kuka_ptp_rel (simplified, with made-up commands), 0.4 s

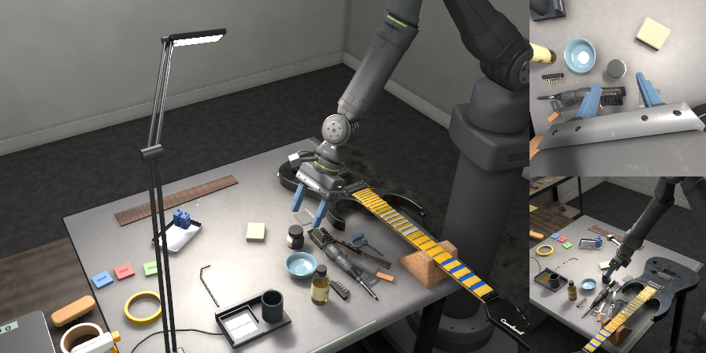R joints -11 51 100 63 7 -77, 578 131 81, 40 19 -89, 43 -90 0, 64. Camera 894 1127 967, -17 -79 -59, -98 22 -1

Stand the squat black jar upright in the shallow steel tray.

PTP_REL {A1 -0.07, A2 1.15, A3 -0.82, A4 2.69, A5 -0.06, A6 -2.89}
